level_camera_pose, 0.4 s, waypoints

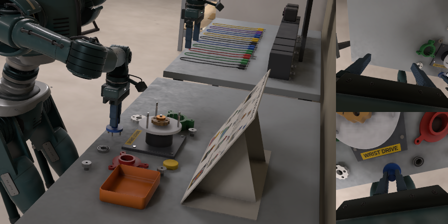R -111 658 1564, -1 100 0, -26 -1 -97, 19. L 125 478 1923, 0 100 0, -27 0 -96, 110. Base. Camera 1540, 3 37 93, 100 -8 0
R472665641499600500474499403019 L531620731500600500473500404110 B500500500

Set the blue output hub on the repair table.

R472669641499600500474499403011
